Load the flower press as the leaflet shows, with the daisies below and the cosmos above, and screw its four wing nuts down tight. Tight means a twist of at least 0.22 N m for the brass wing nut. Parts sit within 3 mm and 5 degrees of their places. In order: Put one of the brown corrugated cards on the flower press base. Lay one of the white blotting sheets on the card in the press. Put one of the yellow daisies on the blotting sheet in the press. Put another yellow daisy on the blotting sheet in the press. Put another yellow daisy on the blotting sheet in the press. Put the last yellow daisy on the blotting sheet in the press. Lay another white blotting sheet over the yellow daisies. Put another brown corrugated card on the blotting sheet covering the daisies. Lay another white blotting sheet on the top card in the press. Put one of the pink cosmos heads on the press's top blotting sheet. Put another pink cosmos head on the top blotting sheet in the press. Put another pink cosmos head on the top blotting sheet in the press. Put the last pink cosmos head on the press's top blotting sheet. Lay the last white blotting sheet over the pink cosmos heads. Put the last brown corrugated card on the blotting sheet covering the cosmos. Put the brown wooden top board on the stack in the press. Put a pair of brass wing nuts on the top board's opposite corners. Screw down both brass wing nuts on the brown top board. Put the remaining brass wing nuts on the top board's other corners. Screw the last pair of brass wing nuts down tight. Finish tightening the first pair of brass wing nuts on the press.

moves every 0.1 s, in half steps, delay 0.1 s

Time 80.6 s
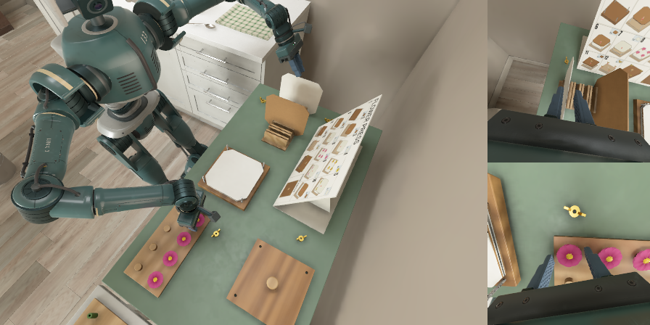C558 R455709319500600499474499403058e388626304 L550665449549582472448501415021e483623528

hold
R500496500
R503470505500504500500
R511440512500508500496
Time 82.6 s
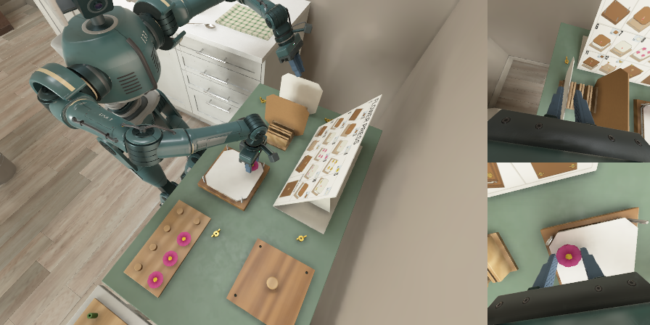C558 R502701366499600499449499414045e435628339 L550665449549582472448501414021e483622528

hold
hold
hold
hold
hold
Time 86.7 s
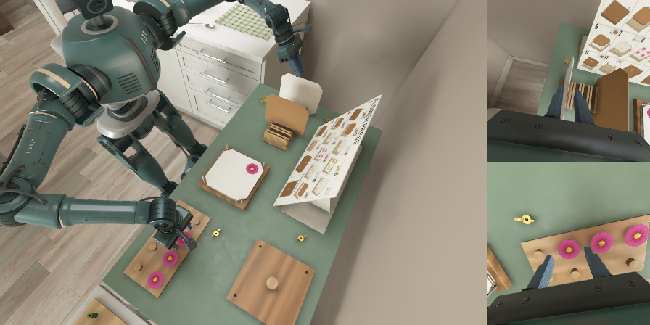C558 R445703303499600500449499414058e374624302 L550665449549582472448501414021e483623528

hold
hold
R500508500500508500500
R500518500500516500500
R500524500500520500500e506502500
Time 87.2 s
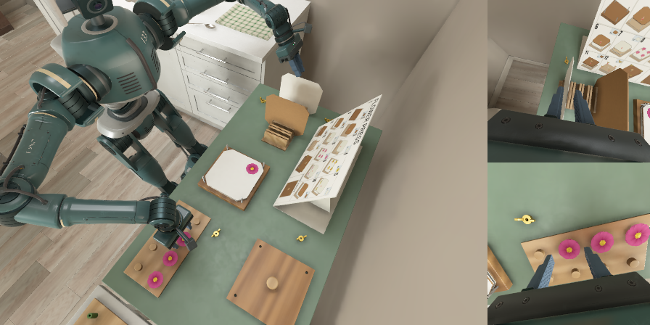C558 R445703303499600500447499415058e374625302 L550665449549582472448501415021e483623528

R500524500500522500500e506502500
R500520500500520498500e506502500
R500518498500514500500
R500508500500508500500
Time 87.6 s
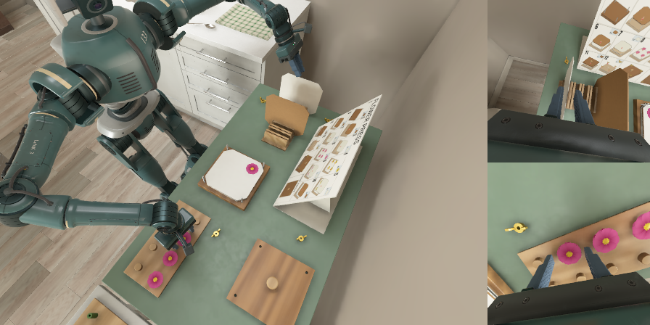C558 R445708303499600499435499424058e376625302 L550665449549582472448501415021e483623528

hold
R500500500
R500500500500500500484
R500500500
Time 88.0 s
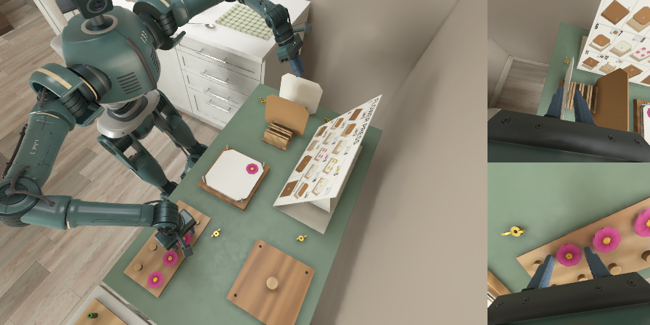C558 R445709303499600499432499426058e376625302 L550665449549582472448501415021e483623528

hold
hold
R500496500
R503472505500496500500
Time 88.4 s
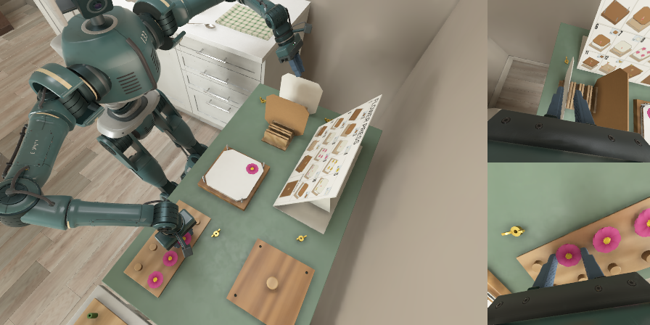C558 R445709303499600499432499426045e376625302 L550665449549582472448501414021e483623528

R507446513500492500496
R514430531500490500500
R524434554500490500500
R535456574500492500500
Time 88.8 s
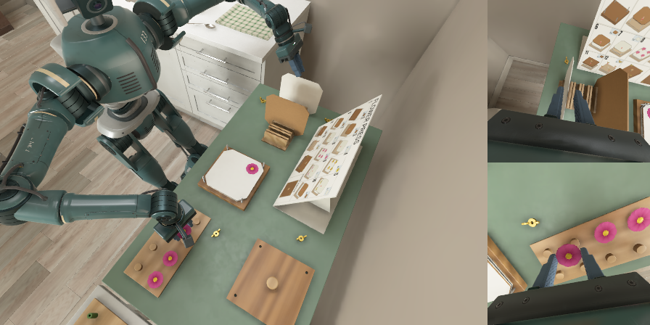C558 R447698308500600499437499423045e375622302 L550664449549582472448501414021e483623528

R540482585500494500500
R542496591500494500500e564484515
R542500592502494500500
R542498592502494500500
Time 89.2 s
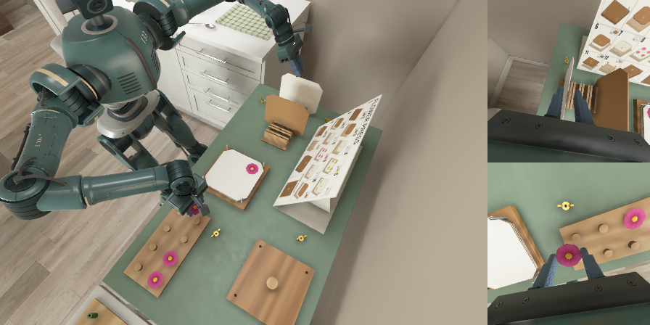C558 R456694326500600499441499420045e386619304 L550665449549582472448501414021e483623528

R544500592500494500500
R544500592500496500500
R544500592502496500500
R542500591502494500500e573492543
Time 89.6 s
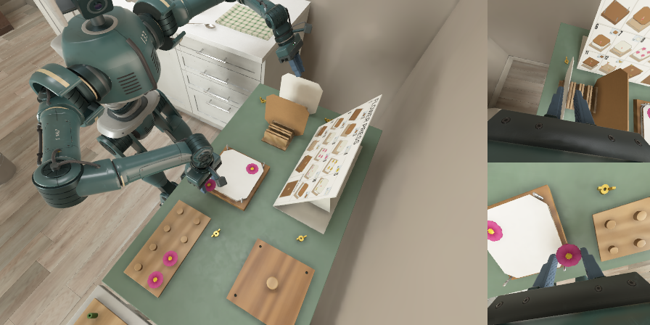C558 R466693346500600499443499417045e402618310 L550665449549582472448501414021e483623528

R544500590500494500500e570494546
R544498592500494498500e572500554
R542502591
R540514583502496500500
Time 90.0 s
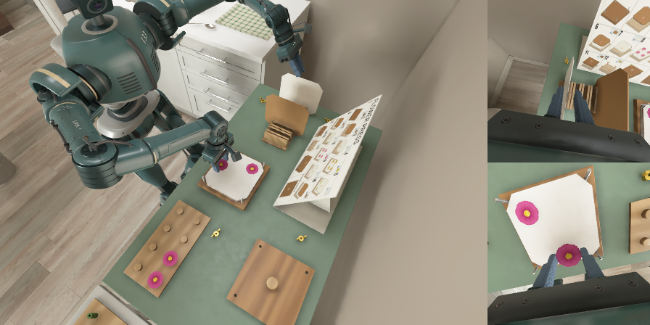C558 R476693366500600499447499415045e418617320 L550665449549582472448501414021e483623528

R535528572502496500500
R520542545
R506546515500498498500
R500530500
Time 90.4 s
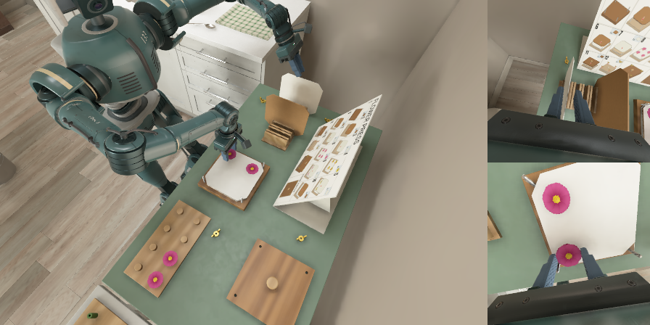C558 R482700379500600500449500414045e429622330 L550665449549582472448501414021e483623528

R500510498
hold
hold
R500508498
R500514498500500500513
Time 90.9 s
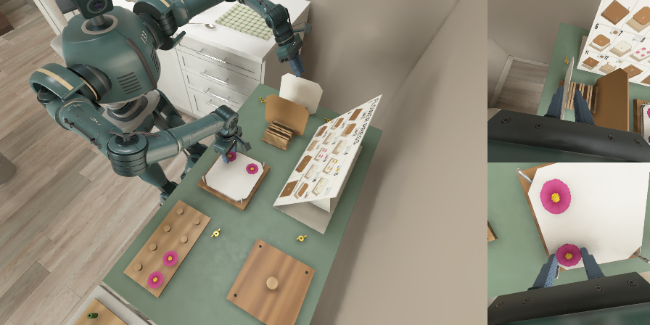C558 R482703378500600500449500414045e429624331 L550665449549582472448501415021e483623528

hold
hold
R500500500
R500496500
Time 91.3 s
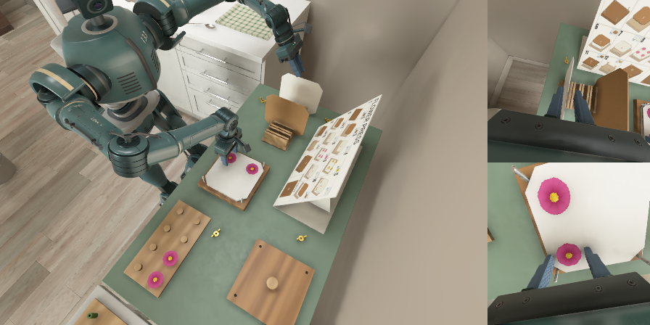C558 R482705378500600500449500414058e429625331 L550665449549582472448501414021e483623528

R500472500
R497446497
R486442470
R473454443
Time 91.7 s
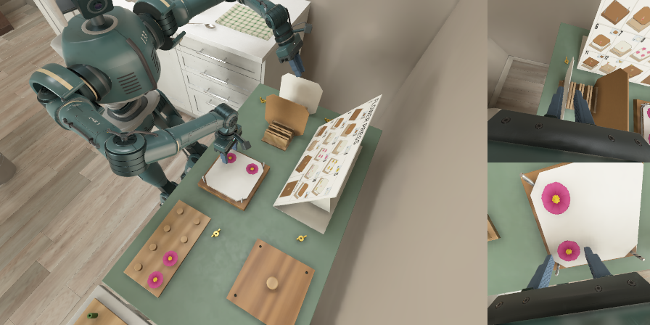C558 R482699378501600500449500414058e428622330 L550665449549582472448501414021e483623528

R461476421e443478446
R457494412
R454502409
R454504407
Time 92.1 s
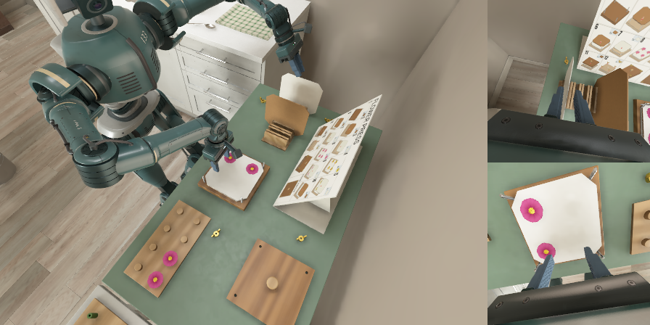C558 R474693362501600500449500414058e416617319 L550664449549582471448501415021e483623528

R455504406
R456504408
R454504409e428500469
R456504408
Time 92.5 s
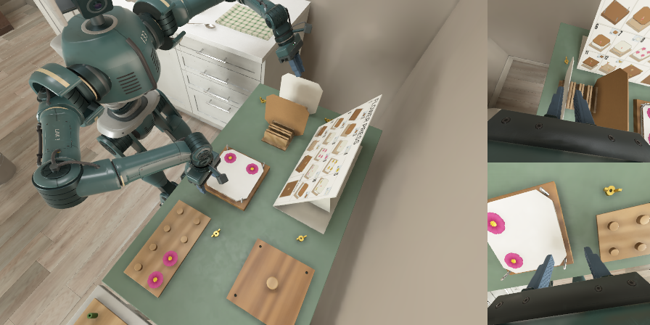C558 R464693342500600500449500414058e400619308 L550665449549582471448501415021e483623528

R456502408
R456504408
R456504408
R455504406
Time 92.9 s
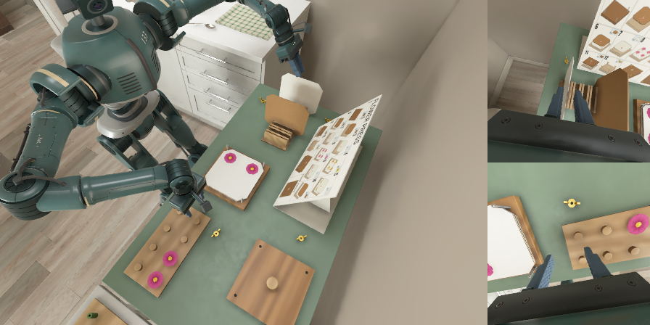C558 R454694323500600500449500414058e383620303 L550664449549582471448501415021e483623528

R454502409e445504493
R456504408
R459514411
R460528417
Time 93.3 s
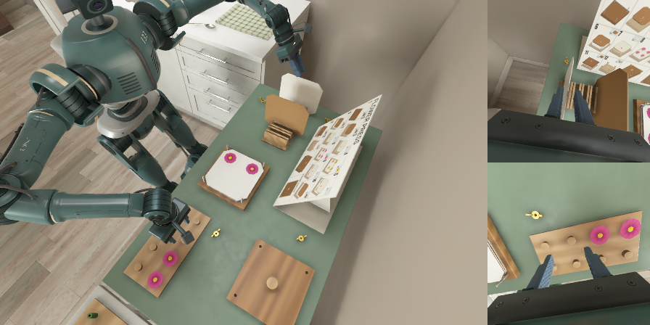C558 R443695303500600500449500414058e371622302 L550664449549582471448501415021e483623528

R469536436
R479536460
R491522482
hold
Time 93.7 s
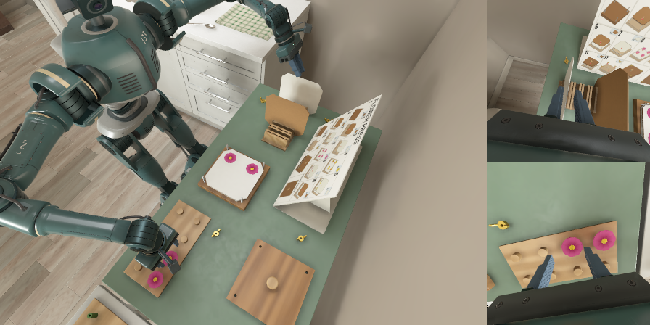C558 R436702289500600500449500414058e366625302 L550665449549582472448501415021e483623528

R500500500
hold
R500500500500502500500
R502502500500510500500
R502506500500518500500
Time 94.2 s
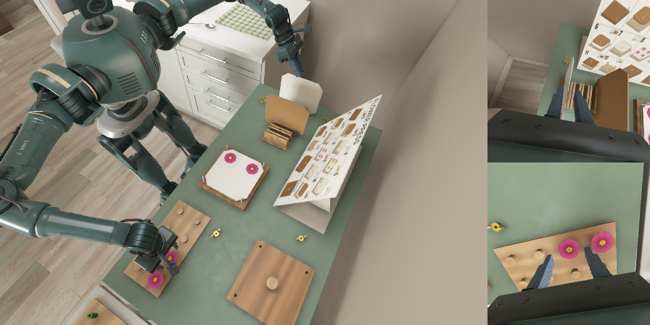C558 R436703288499600500448499415058e366625302 L550665449549582472448501414021e483623528

R500508502500524500500
R500510500500528502500
R500510500500528502500
R500510500500528500500
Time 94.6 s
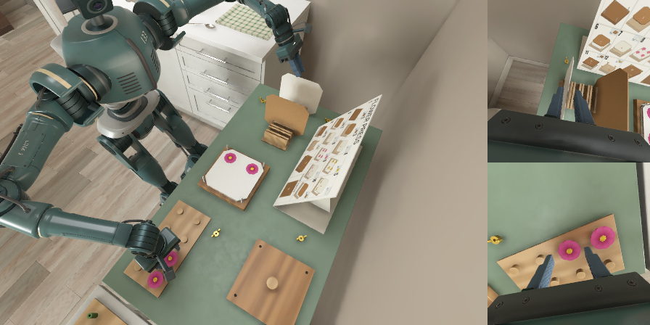C558 R436705288499600500433499426058e367626302 L550665449549582472448501414021e483623528

R500508500500528500500e500498500
R498508500500528500500e506494500
R500510500500528500500
R500510500498528500500
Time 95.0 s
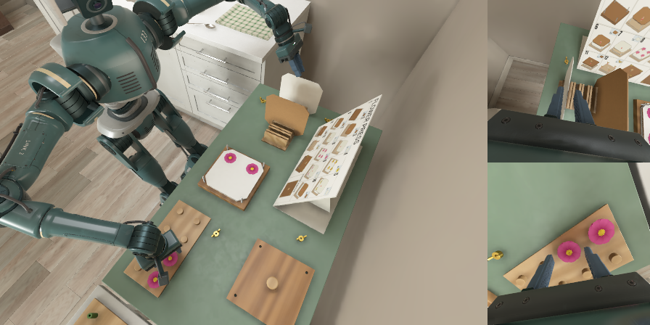C558 R436707288499600500419499441058e367625302 L550665449549582472448501415021e483622528

R500510500500530500500
R498510500500528500500
R500508500500522500500
R500506500500518500500
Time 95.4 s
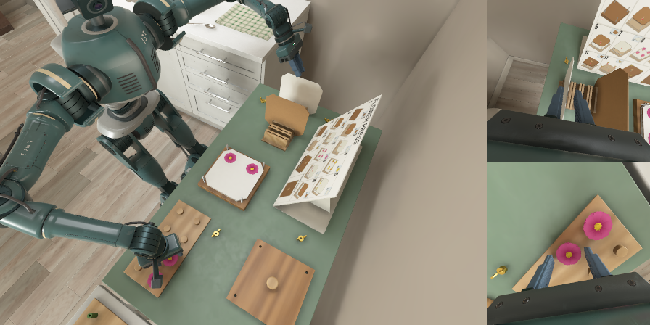C558 R436709288499600500408499460058e368626301 L550664449549582472448501414021e483623528

hold
hold
R500500500500500500500
R500500500500500500484
hold
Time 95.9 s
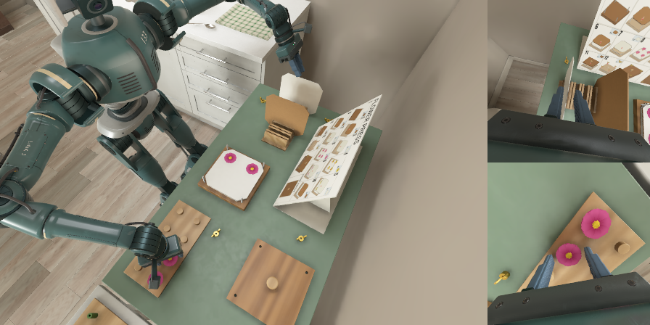C558 R436709288499600500406499466058e368626301 L550665449549582472448501414021e483623528

hold
hold
hold
hold
R502484501500494500496
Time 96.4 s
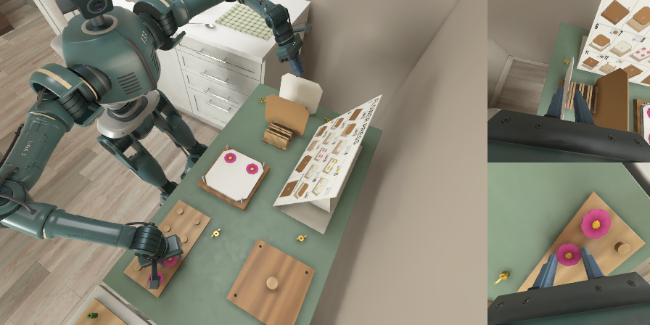C558 R436709288499600500406499465045e368626301 L550665449549582472448501415021e483623528

R506456507500484500500
R518434520500474500500
R534430537500468500500
R551446553500468500500
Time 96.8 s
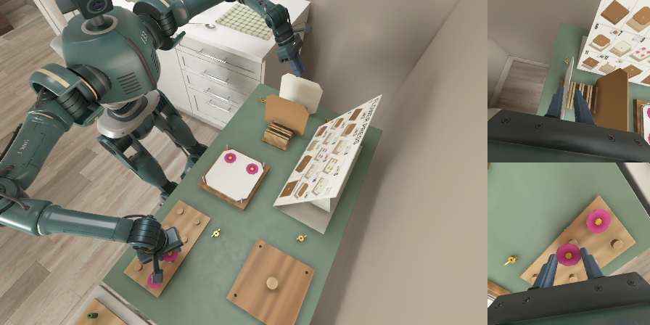C558 R439699291499600500412499453045e367624302 L550664449549582472448501415021e483623528

R563472569500472500500
R570492579500478500500e572484508
R572498581500480500500e578482513
R574498580500480500500
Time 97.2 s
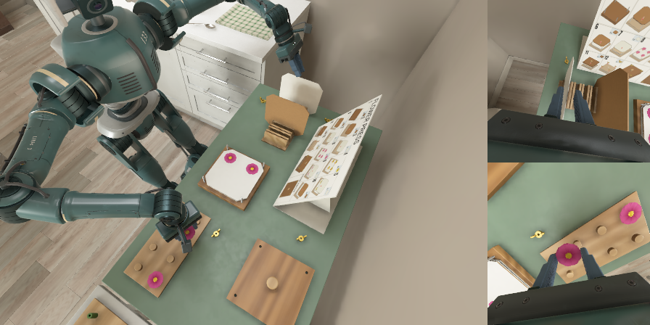C558 R453694306499600499423499436045e378621302 L550665449549582472448501414021e483623528

R574500580502480500500
R574500578501480498500
R572500579500480498500
R572500581500480500500
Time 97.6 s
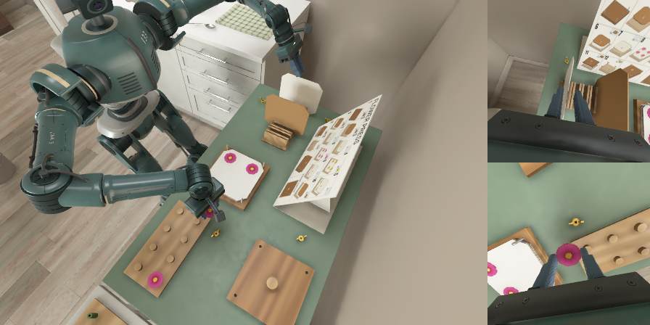C558 R469693323500600499434499425045e396619307 L550665449549582472448501414021e483623528

R574500580500480500500
R571506577501482498500e576504549
R566518574501482498500e571508552
R551534553500486498500
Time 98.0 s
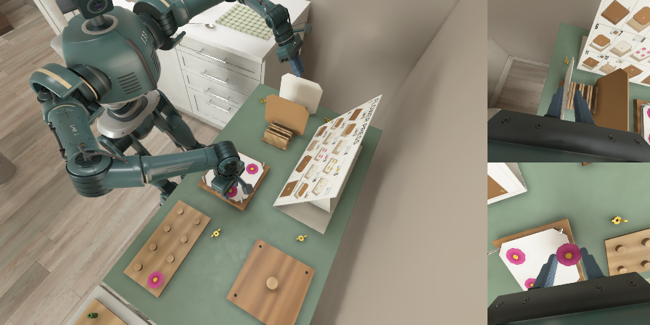C558 R485694340500600500445500416045e414620317 L550664449549582472448501414021e483623528

R525548527
R505542505
R500522498
hold
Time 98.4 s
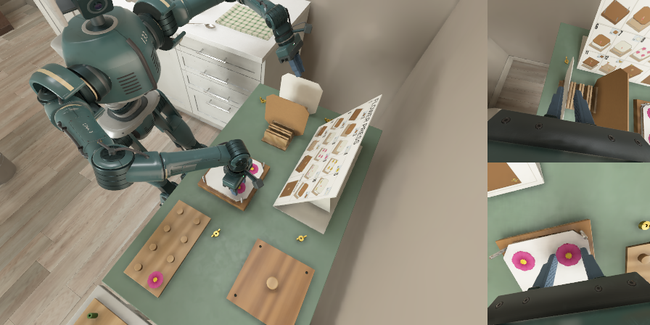C558 R490703345500600499449499414045e422625323 L550665449549582472448501415021e483623528

hold
hold
R498506500
R498512500500500500513
R498512500
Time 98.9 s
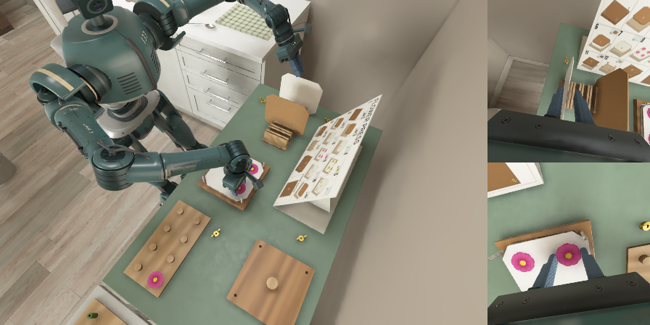C558 R490703345500600499449500414045e422626323 L550665449549582472448501415021e483623528

hold
hold
R500494500
R500468500
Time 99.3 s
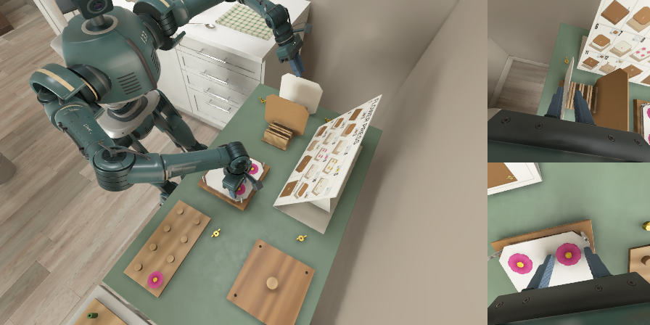C558 R490705345500600499449500414058e422626323 L550665449549582472448501414021e483623528

R497440495
R476440471
R453458444
R438480427
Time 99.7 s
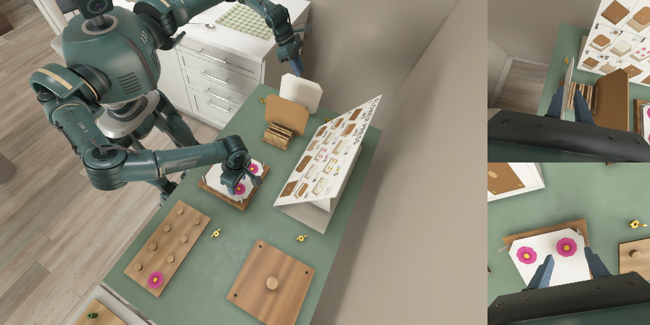C558 R488695343500600499449500414058e419621320 L550665449549582471448501414021e483623528

R432496420
R430504419e425498457
R429506417e425496463
R431504416
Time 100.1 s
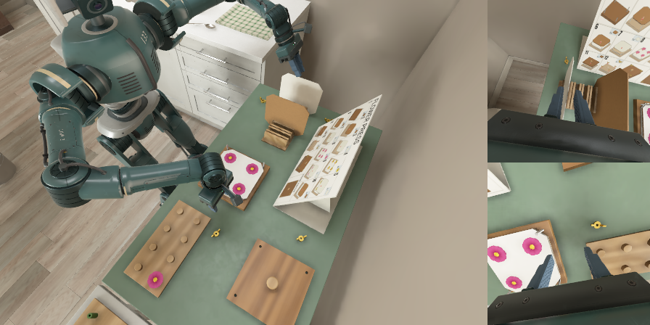C558 R473693326500600500449500414058e402620310 L550665449549582471448501415021e483623528

R431504416
R429504417
R430504419
R432502418
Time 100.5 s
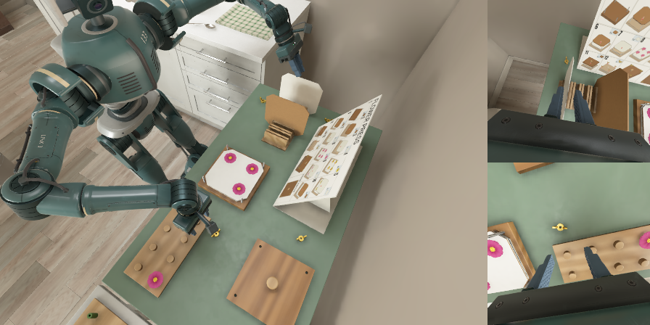C558 R458694308500600500449500414058e385621304 L550665449549582471448501415021e483623528

R431502416
R431504416e443502496
R432506418
R434514420
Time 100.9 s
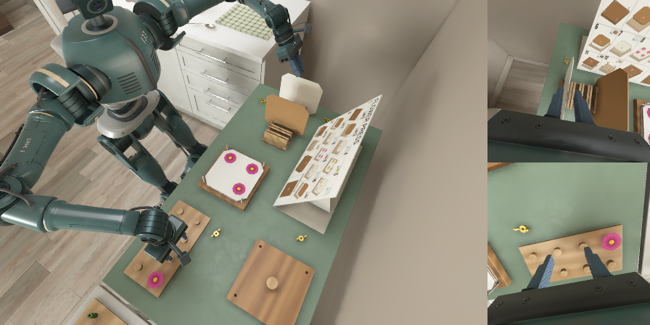C558 R442695291500600500449500414058e370622302 L550665449549582471448501415021e483623528

R436526426
R450536442
R470536462
R485522481
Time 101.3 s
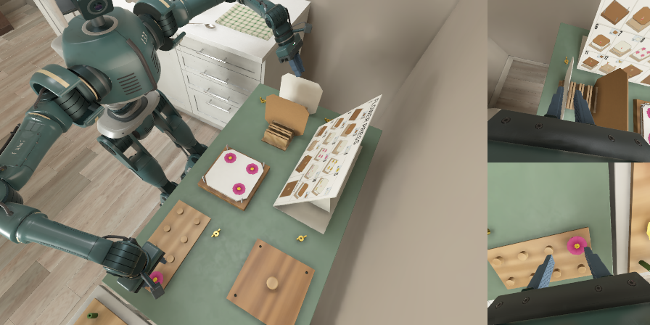C558 R429700275500600500449500414058e361625302 L550664449549582471448501415021e483623528

hold
R500500500
hold
hold
R500506502500510502500
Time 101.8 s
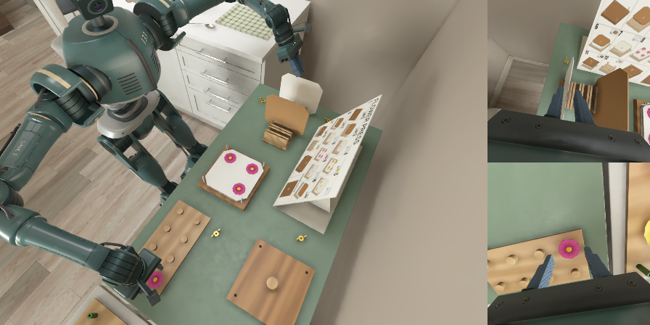C558 R427702273500600500449499414058e361626302 L550665449549582472448501414021e483623528

R500512500500520502500
R500516500500526500500
R500518500500530500500
R500518500500530500500
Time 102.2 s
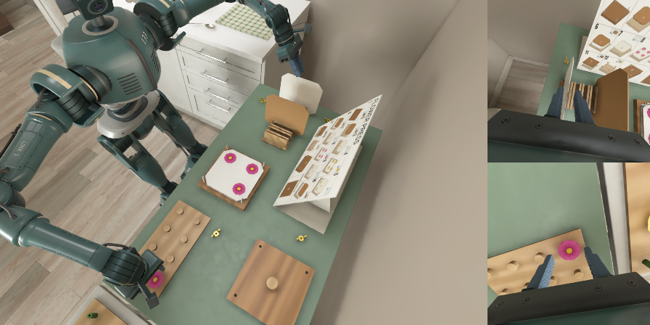C558 R427705273499600500439499421058e362627302 L550665449549582472448501414021e483623528

R500518500500530500500
R500516500500526500500
R500512500500520500500
R500506500500512500500
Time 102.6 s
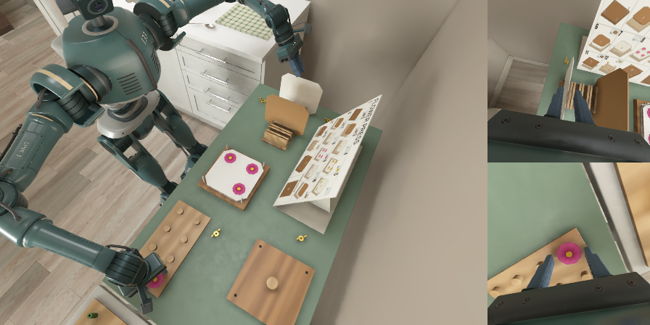C558 R427708273499600500423499436058e363628302 L550665449549582472448501415021e483623528

hold
hold
R500500500500498500484
hold
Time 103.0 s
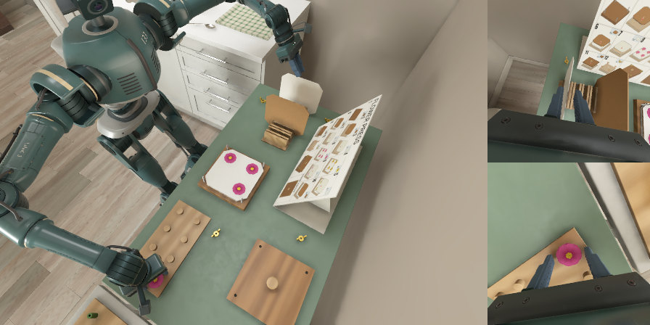C558 R427709273499600500420499440058e363628302 L550665449549582472448501414021e483623528

R500500500500500500500
hold
R500496502
R503472505500494500496
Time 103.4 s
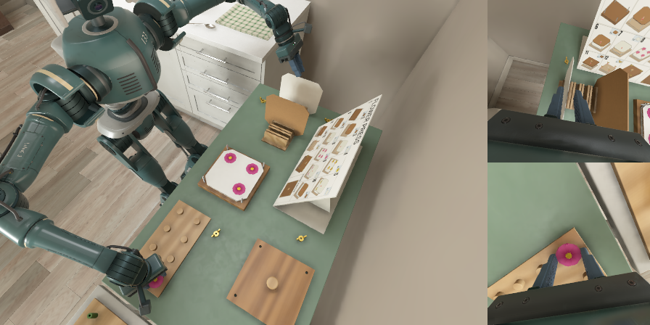C558 R427709273499600500420499440045e363628302 L550665449549582472448501414021e483623528

R507444513500488500500e490478502
R514430531500482500500
R524434552500482500500
R534458570500484500500
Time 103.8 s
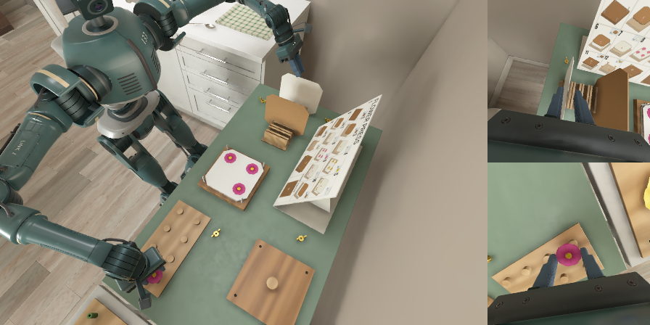C558 R429699277499600500425499434045e361625302 L550665449549582472448501414021e483623528

R542482584500488500500
R544496592500490500500
R544498592500492500500
R544500590502492500500
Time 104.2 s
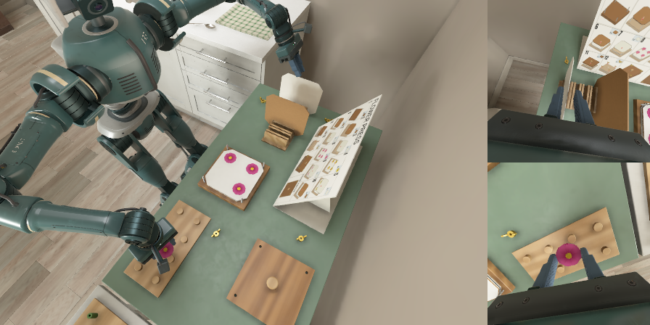C558 R437693294499600499432499427045e365623302 L550665449549582472448501414021e483623528

R544500592502490500500e554486503
R544500592502490500500
R544500590500492500500
R544502590500492500500
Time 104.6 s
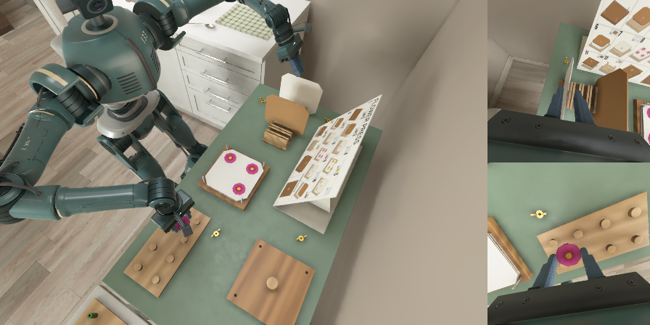C558 R447693313500600499437499422045e376620302 L550664449549582472448501414021e483623528

R544500592502492500500
R544500592502492500500
R544498590500490500500e574490524
R544498590500490500500e576488530
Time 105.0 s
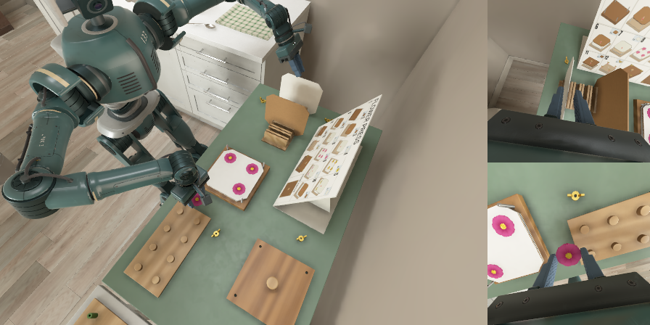C558 R457693333500600500442499419045e391620305 L550665449549582472448501414021e483623528

R543502588502492500500e575494535
R540516583502492500500
R535530572500492498500
R522542544500496498500
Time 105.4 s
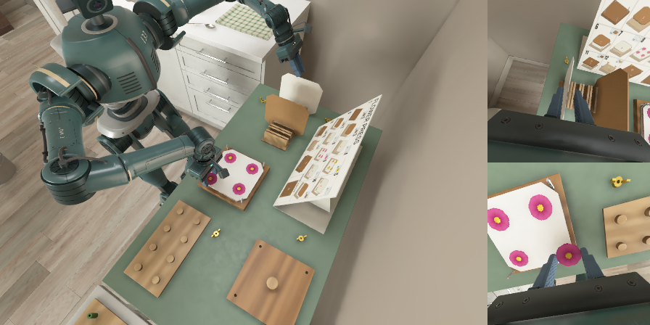C558 R467695352499600500448499415045e407618312 L550664449549582472448501414021e483623528

R508544515
R500530500
hold
hold
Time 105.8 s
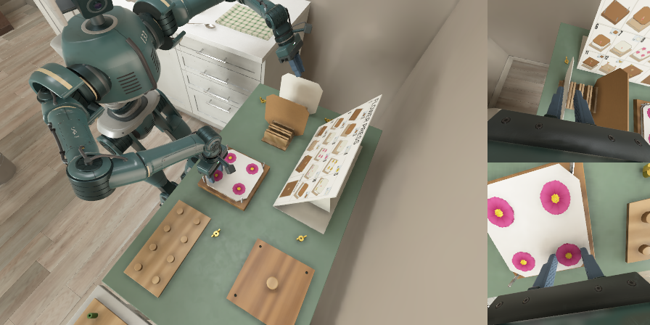C558 R470703358500600500449500414045e413623315 L550665449549582472448501415021e483623528

hold
R500506498
R500512498500500500513
R500510500
